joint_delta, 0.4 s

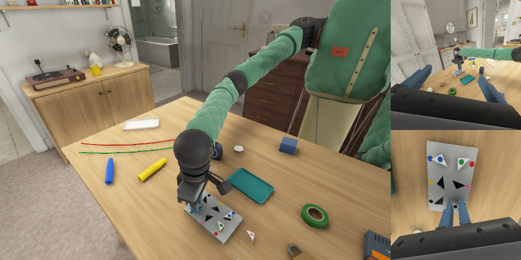R joints 72 14 -56 44 -123 96 -83, 1060 -169 26, -1 0 -100, 96 29 -1, 13. L joints 23 -2 16 142 52 -90 140, 639 201 318, 76 -65 -7, -62 -69 -37, 110. Torso joints 591. Camera 1304 54 498, -63 -55 -55, -65 76 -3

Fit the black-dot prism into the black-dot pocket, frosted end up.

R506503501508503511517487
